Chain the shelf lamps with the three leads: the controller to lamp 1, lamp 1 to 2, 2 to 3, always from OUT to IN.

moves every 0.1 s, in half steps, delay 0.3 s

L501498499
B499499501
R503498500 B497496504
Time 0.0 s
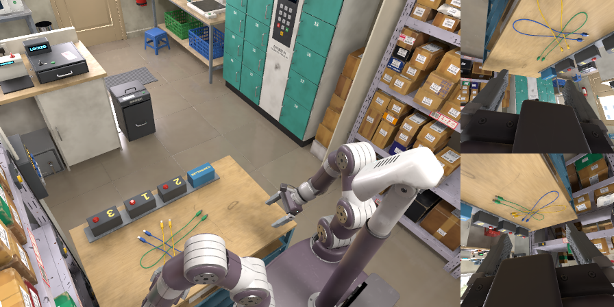C544 R560758434435576495517508402094e605651410 L472758367507575566410476537094e501654332

B495491509
L504498501 B492486514
B490481519
B487477524
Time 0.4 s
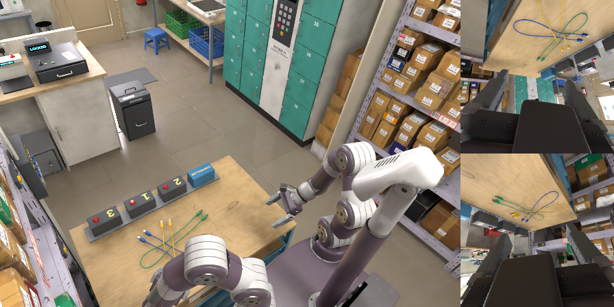C544 R560758434435576494518508402094e606651411 L473758366507575566410476536094e503654331

B485472528
L504498499 B482468532
B480464536
B478461540
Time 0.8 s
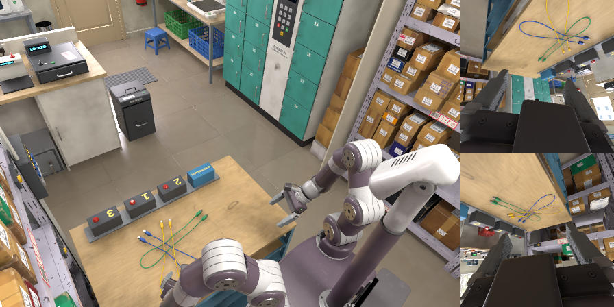C544 R567758435436576489525508404094e613651414 L485758361501575566407476529094e515654328

B476457544
B475453548
B473449551
B472446554
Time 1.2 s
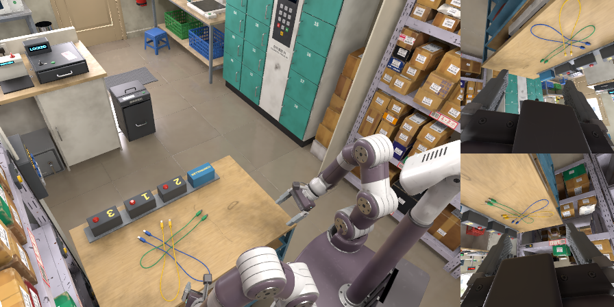C544 R575757436437576483535508407094e624651421 L502758354495575566405476519094e537654324

B470443556
B469440559
B468438561
B467436564
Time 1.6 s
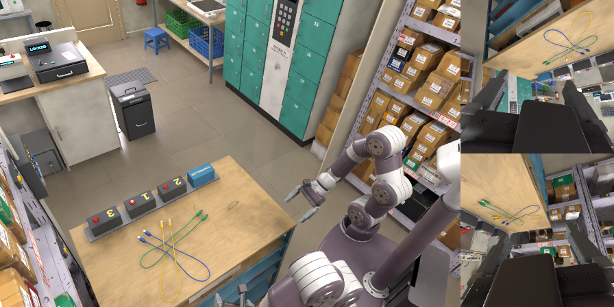C544 R587757440441576473549508413094e637651433 L527758347484575564403476504094e566654324

B466435565
B465433566
B465432567
B465432568
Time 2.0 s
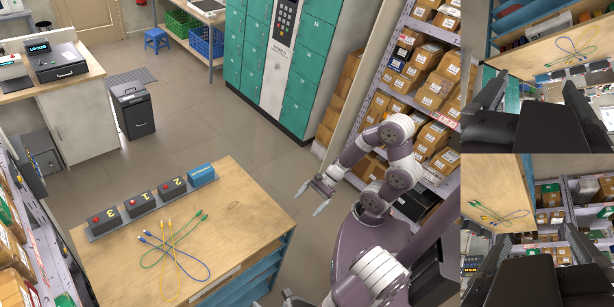C544 R602757449448576462566508426094e651651450 L563758345471575560404476484094e601654329

B465432569
B465431569
B465431568
B465432567
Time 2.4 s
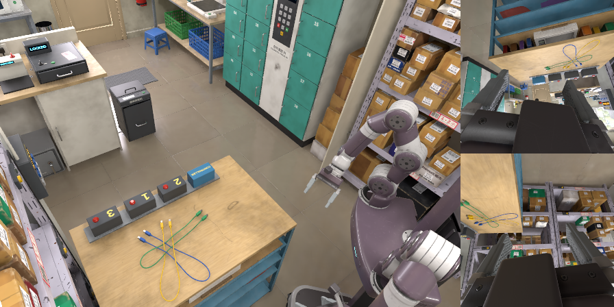C544 R612757457455576453578508438094e662651470 L592758349461575554409476467094e637654342

B466434566
B467435565
B467436563
B468438561
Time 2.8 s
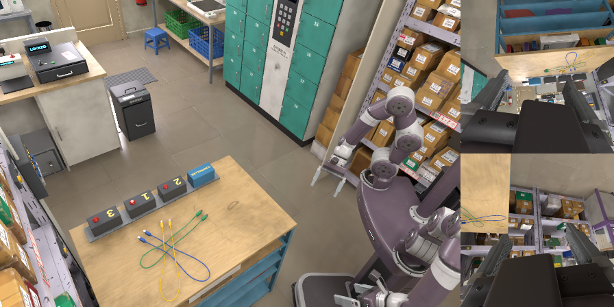C544 R622757470465576445589508455094e668651491 L624757360451575545417476450094e669654361

B469441559
B470444557
B472447554
B474450550
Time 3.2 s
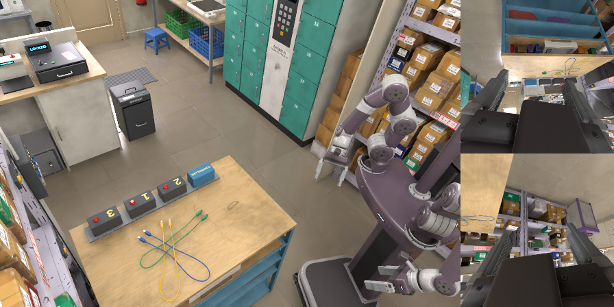C544 R629757483476576440596508472094e670651512 L651757375444575535427476436094e695654384

B475453547
B476456543
R498500499 B478460540
B481465536
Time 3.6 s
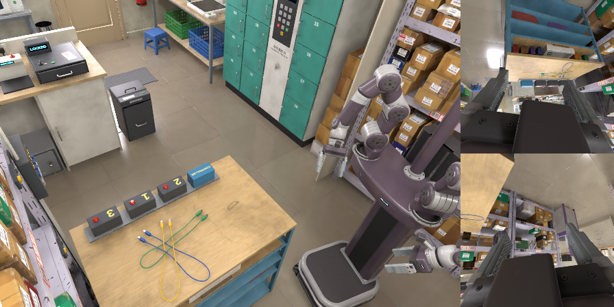C544 R633757495486576436599508488094e669651529 L672758392439575525439476424094e713654407

B483469532
B485473527
B487478522
B490482518
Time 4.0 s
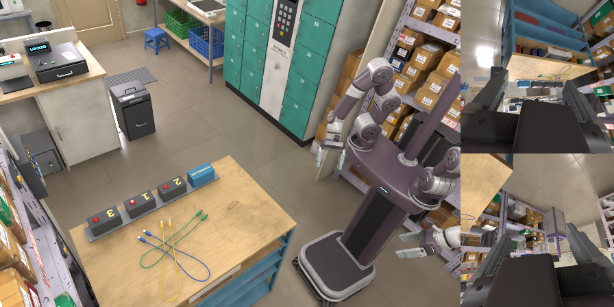C544 R634757503492576435600508497094e667651542 L683757404437575520446476419094e723654424

B492487514
B495491509
hold
hold
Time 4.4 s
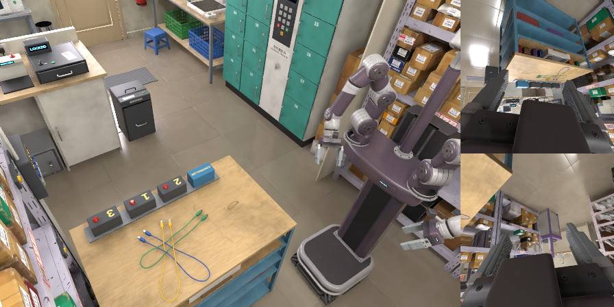C544 R635758507496576435600508503094e665651548 L689757411436575516451476416094e728654434

hold
hold
hold
hold
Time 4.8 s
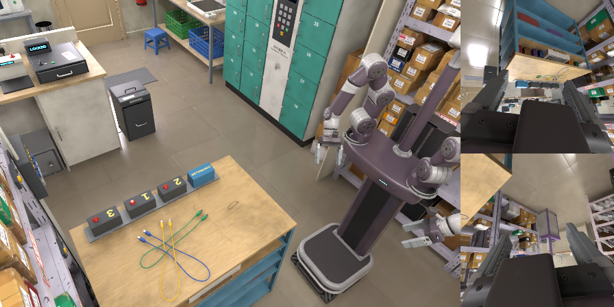C544 R634758507496576435600508503094e665651549 L689758412436575516451476416094e729654435

hold
B500498500
B501494501
B501490502
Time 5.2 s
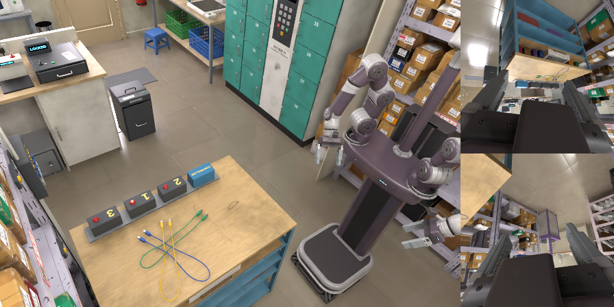C544 R635758507496576435600508503094e665651549 L689758412436575516451476416094e729654435

B502485502
B502479502
B503474503
B504470504
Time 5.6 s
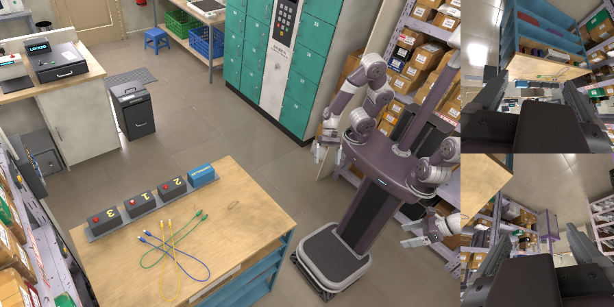C544 R633757510496576435600508504094e662651551 L688758414436575516452476416094e726654438

B504466505
B505462505
B505458505
B506453506
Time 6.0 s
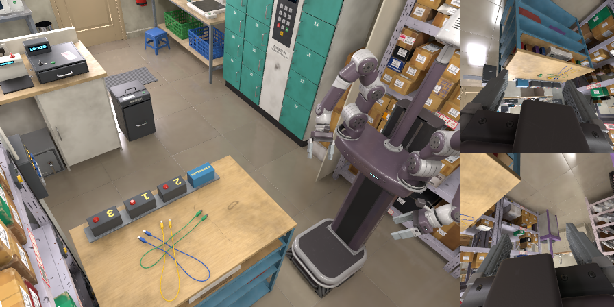C544 R625758519497576435600508505094e654651560 L681758424436575515452476415094e719654448

B506449507
B507446507
B507442507
B507439508
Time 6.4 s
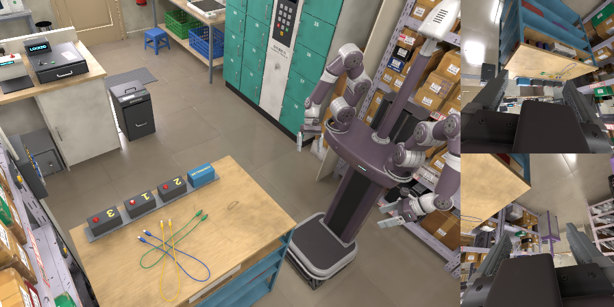C544 R612757532498576435599508507094e641651574 L670758438435575514454476414094e708654463

B508436509
B508434509
B509431509
B509429509
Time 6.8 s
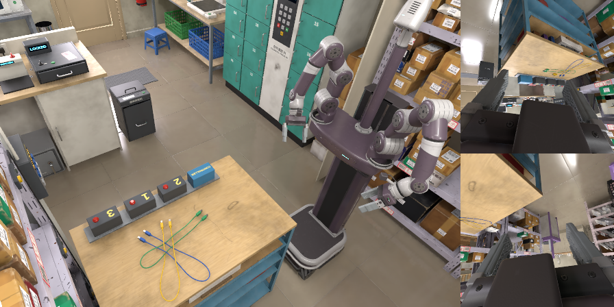C544 R596757549500576435599508509094e623651592 L656758457435575512456476413094e693654482

B509427510
B509426510
B509425510
B510424510
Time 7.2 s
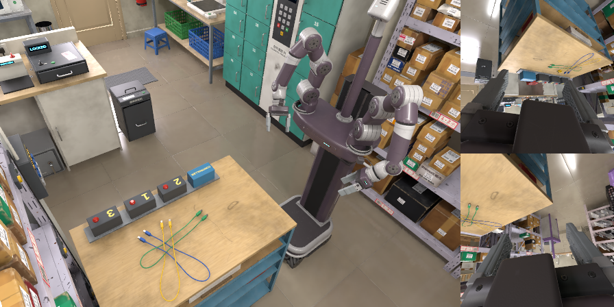C544 R576758569502576435599508512094e602651613 L638758478435575511458476412094e675654505

B510423510
B510423510
B509423510
B509424510
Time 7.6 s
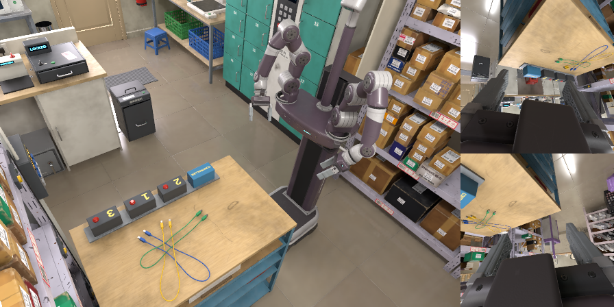C544 R554757590503576435599508515094e579651634 L619758501435575509461476411094e655654528

B510424510
B510425510
B509426510
B509428509
